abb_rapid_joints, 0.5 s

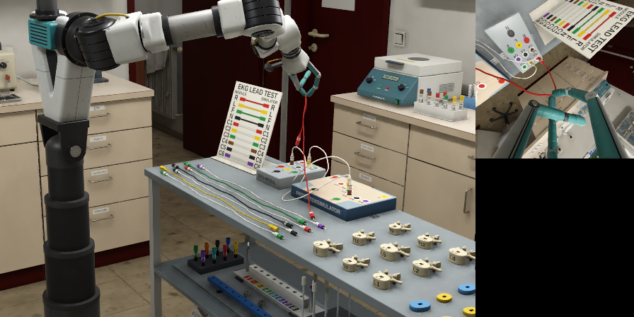R joints 109 43 -122 101 68 -35 48, 774 -142 294, 61 29 -74, 67 32 68, 32, tips 0 53 154, 5 -3 195, -7 -3 196. Torso joints 485. Base. Camera -838 -1829 763, 60 75 -28, 79 -62 2
MoveAbsJ [109.0,42.7,-121.6,100.8,68.0,-34.9,48.0], vmax, fine, tool0;
g_MoveTo 31.8;
Set_thumb [0.0,53.2,154.0];
Set_index [5.4,-3.5,194.8];
Set_middle [-6.7,-2.9,195.5];
Set_torso [484.6];
Set_base [0.0,0.0,0.0];

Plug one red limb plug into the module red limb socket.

MoveAbsJ [109.0,42.8,-121.6,100.8,68.0,-34.9,48.0], vmax, fine, tool0;
g_MoveTo 38.4;
Set_thumb [0.0,53.1,154.1];
Set_index [-10.6,-5.8,188.2];
Set_middle [10.2,-5.5,188.7];
Set_base [0.0,0.1,0.0];
